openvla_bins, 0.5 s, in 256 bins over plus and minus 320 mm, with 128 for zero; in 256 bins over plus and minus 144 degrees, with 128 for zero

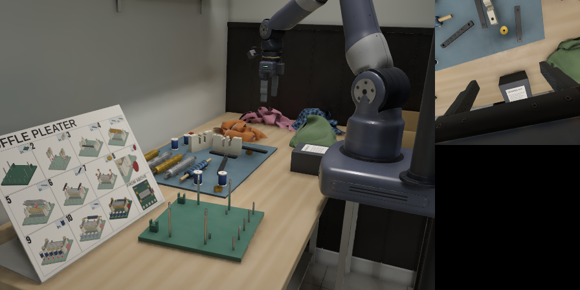R 182 -175 1428, -2 95 30, 41 -27 87, 110. Base. Camera 510, 2 -95 -31

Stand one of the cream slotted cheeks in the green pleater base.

85 158 154 128 128 128 154 128 128 128
